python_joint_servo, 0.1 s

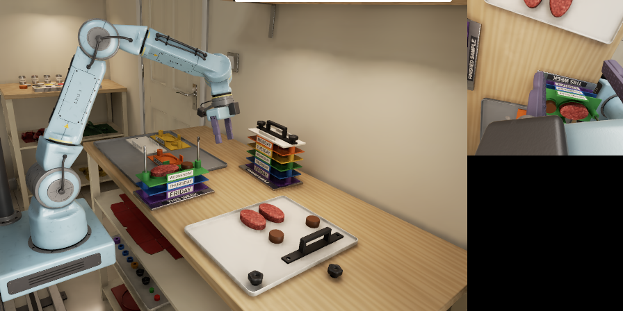R joints -6 17 -26 94 -31 72 27, 520 -180 224, 5 -33 -94, -88 -47 11, 65. Torso joints 468. Base. Camera -85 -985 546, 57 74 -36, 80 -60 6
arm.servo_j([-0.099, 0.299, -0.455, 1.645, -0.542, 1.262, 0.465])
arm.gripper.move(0.065)
torso.move(0.468)
base.move(0.000, 0.000, 0.000)

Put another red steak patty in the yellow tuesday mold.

arm.servo_j([0.016, 0.360, -0.383, 1.614, -0.502, 1.246, 0.491])
